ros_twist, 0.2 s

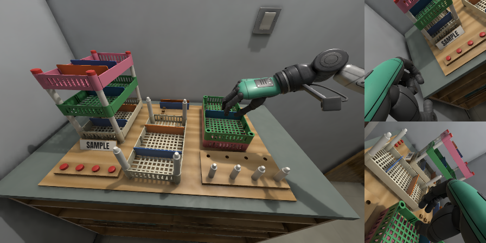R 456 -210 1061, 28 24 -93, 12 95 28, 22, tips 15 28 124, 23 65 125, 6 65 125, -10 40 66, -21 39 59. L 226 445 1112, 0 0 -100, -99 15 0, 19, tips 17 -23 107, 17 -71 107, 7 -44 74, -10 -40 66, -21 -39 60. Base. Camera 148 -9 1295, 76 -9 -64, -10 -99 1

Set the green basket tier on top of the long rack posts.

right_twist: {linear: {x: 0.122, y: -0.178, z: -0.066}, angular: {x: 0.11, y: -0.22, z: -0.17}}
right_gripper: {position: 0.021}
right_thumb: {thumb_x: 0.000, thumb_y: 0.000, thumb_z: 0.000}
right_index: {index_x: 0.000, index_y: 0.000, index_z: 0.000}
right_middle: {middle_x: 0.000, middle_y: 0.000, middle_z: 0.000}
right_ring: {ring_x: 0.000, ring_y: 0.000, ring_z: 0.000}
right_little: {little_x: 0.000, little_y: 0.000, little_z: 0.000}
left_twist: {linear: {x: 0.000, y: 0.000, z: 0.000}, angular: {x: 0.00, y: 0.00, z: 0.00}}
left_gripper: {position: 0.019}
left_thumb: {thumb_x: 0.000, thumb_y: 0.000, thumb_z: 0.000}
left_index: {index_x: 0.000, index_y: 0.000, index_z: 0.000}
left_middle: {middle_x: 0.000, middle_y: 0.000, middle_z: 0.000}
left_ring: {ring_x: 0.000, ring_y: 0.000, ring_z: 0.000}
left_little: {little_x: 0.000, little_y: 0.000, little_z: 0.000}
cmd_vel: {linear: {x: 0.000, y: 0.000}, angular: {z: 0.00}}
